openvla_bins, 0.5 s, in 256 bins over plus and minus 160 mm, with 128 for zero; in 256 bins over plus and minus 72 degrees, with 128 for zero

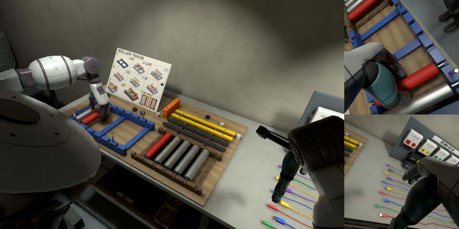R 314 177 596, -6 81 59, 72 -38 59, 119, tips 21 -14 152, 30 130 154, 6 130 155. L -408 -20 1199, -39 60 69, -75 -65 14, 37, tips 21 -31 153, 30 -89 154, 6 -88 154. Base. Camera 795, 6 -81 -59

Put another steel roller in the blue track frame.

128 128 128 128 128 128 255 128 128 128 128 128 128 128 128 128 195 136 85 128 128 128 87 128 129 128 128 128 128 128 128 128 128 128 128
